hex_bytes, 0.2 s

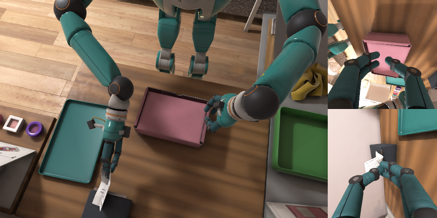R -170 708 116, -19 50 -85, 12 87 48, 0, tips 0 -3 143, 12 2 145, -12 4 144. L 132 671 266, -28 93 25, -30 17 -94, 11, tips 0 15 145, 12 -14 146, -12 -14 146. Base. Camera 817, -1 92 39, 100 1 0

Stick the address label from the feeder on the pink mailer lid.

7F67EA62F800800800FFF800800800800800800800800800800800800800800800E79800800800800800800800800800800800800
